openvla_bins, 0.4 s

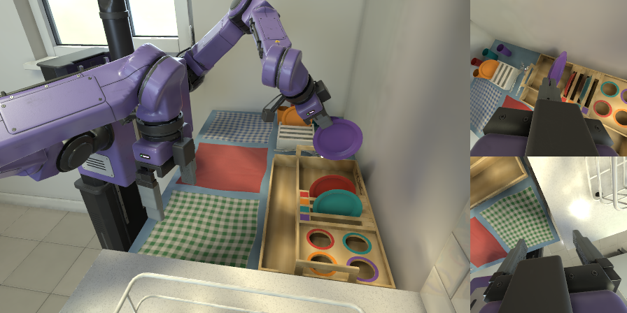R -110 66 529, 2 84 54, -40 50 -77, 94. L 218 -86 721, 61 42 68, 11 80 -59, 3. Base. Camera 1405, -2 -84 -54

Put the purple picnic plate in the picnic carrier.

128 128 128 128 128 128 255 121 163 76 129 129 128 0 128 128 128
